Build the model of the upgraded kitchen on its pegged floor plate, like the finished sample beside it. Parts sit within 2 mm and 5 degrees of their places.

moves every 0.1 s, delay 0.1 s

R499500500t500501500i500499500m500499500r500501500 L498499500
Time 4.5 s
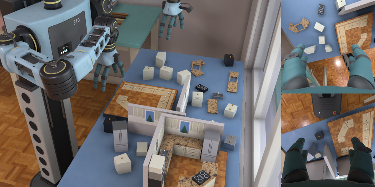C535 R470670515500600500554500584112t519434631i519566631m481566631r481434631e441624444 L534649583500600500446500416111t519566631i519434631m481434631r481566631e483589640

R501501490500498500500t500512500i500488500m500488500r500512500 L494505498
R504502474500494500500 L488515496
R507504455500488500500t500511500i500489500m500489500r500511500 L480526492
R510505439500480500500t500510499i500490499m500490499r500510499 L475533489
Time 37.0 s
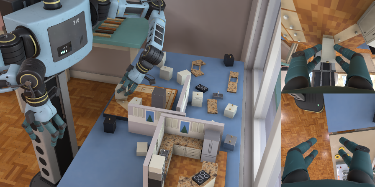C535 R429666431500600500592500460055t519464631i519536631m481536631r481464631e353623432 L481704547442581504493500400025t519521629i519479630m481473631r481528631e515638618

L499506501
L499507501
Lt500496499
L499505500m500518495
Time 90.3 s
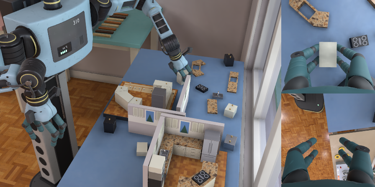C535 R429666431500600500592500460055t519464631i519536631m481536631r481464631e353623432 L553712588536591522551501414033t519524630i519475631m481475631r481525631e501632639

L497471495500496500500
L492457487500487500500
L486451478500476500500
L481453472500463500500
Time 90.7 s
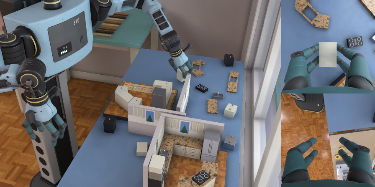C535 R429666432500600500592500460055t519464631i519536631m481536631r481464631e353623432 L552705587535591524555500417033t519524630i519475631m481475631r481525631e501631639

L477458470500453500500
L475464472500448500500
L473469475501445500500e525504463
L473473478501444501500e521495468
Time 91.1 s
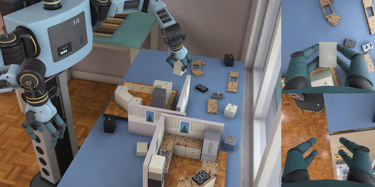C535 R429666431500600500592500460055t519464631i519536631m481536631r481464631e353623432 L545690578520591536588500452033t519524630i519475631m481475631r481525631e509634630

L472478481501444501500e517485474
L471485483501444501500e512483481
L469492485501444500500e507486489
L466496486501443500500e502493497
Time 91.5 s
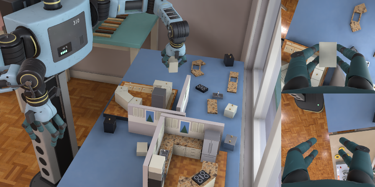C535 R429666431500600500592500460055t519464631i519536631m481536631r481464631e353623432 L536683571494591541599500514033t519524630i519475631m481475631r481525631e515631621

L462499487500443501500e497498506
L456500488500444501500
L452502490500447501500
L452509492500456501500
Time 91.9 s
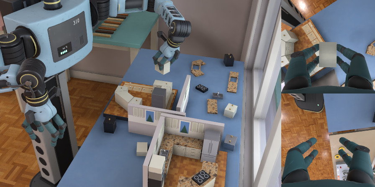C535 R429666431500600500592500460055t519464631i519536631m481536631r481464631e353623432 L525682566473591532576500566033t519524630i519475631m481475631r481525631e514629622

L458520493500466501500
L471534496500477501500
L485545497500486501500
L495545499
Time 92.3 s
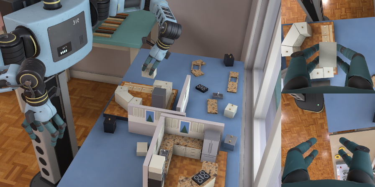C535 R428666432500600500592500460055t519464631i519536631m481536631r481464631e353623432 L509688563461591515534499594033t519524630i519475631m481475631r481525631e511630628

L499537500499497500500
L500523501
hold
hold
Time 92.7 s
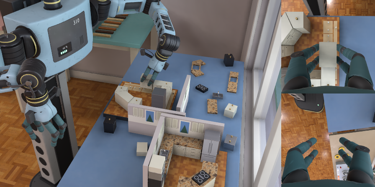C535 R429666431500600500592500460055t519464631i519536631m481536631r481464631e353623432 L508701562459590512528500596033t519524630i519475631m481475631r481525631e510634628

hold
hold
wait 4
L501502500500500501500
L502505500499500501500t500482494
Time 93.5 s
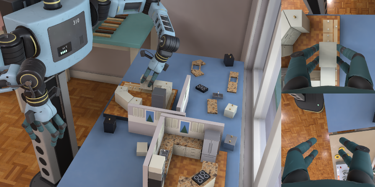C535 R429666431500600500592500460055t519464631i519536631m481536631r481464631e353623432 L508702562459591511528500596033t519524630i519475631m481475631r481525631e510634628

L502507500
L501507501
L500506501
L499506501
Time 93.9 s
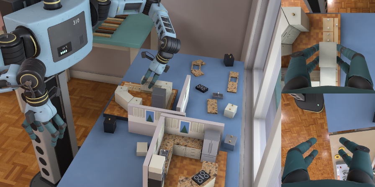C535 R429666431500600500592500460055t519464631i519536631m481536631r481464631e353623432 L509704562459590511528501596033t519524630i519475631m481475631r481525631e511634627

L499506500
L499507500
hold
L500503501
